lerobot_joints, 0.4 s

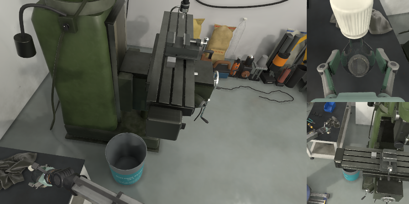R joints -69 69 173 190 37 -18 137, 353 902 728, 11 81 -57, 99 -14 0, 75. Torso joints 664. Base. Camera 39 352 1778, 66 3 -75, 12 -99 8
{"j1.pos": -68.9, "j2.pos": 69.0, "j3.pos": 172.7, "j4.pos": 190.5, "j5.pos": 36.7, "j6.pos": -18.1, "j7.pos": 137.0, "grip.pos": 78, "t1.pos": 663.7, "forward.pos": 0.0, "left.pos": 0.0, "turn_left.pos": 0.0}

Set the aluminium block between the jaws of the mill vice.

{"j1.pos": -67.9, "j2.pos": 70.6, "j3.pos": 144.6, "j4.pos": 162.2, "j5.pos": 36.6, "j6.pos": -20.1, "j7.pos": 136.6, "grip.pos": 100, "t1.pos": 663.8, "forward.pos": 0.0, "left.pos": 0.0, "turn_left.pos": 0.0}
